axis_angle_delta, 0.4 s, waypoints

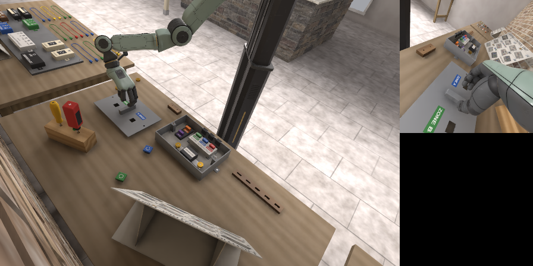R 533 256 91, 0 0 -100, -71 70 0, 42, tips 20 25 149, 31 86 150, 8 87 150, -13 49 80. Base. Camera 321 1163 835, -14 -69 -71, -99 2 17

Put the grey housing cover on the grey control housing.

position: 0.0 0.0 -1.1; gripper: 4.0; thumb: 0.0 0.2 0.0; index: 0.0 -0.1 -0.1; middle: 0.0 -0.1 0.0; ring: 0.0 0.0 0.1
base: 0.0 0.0 0.0
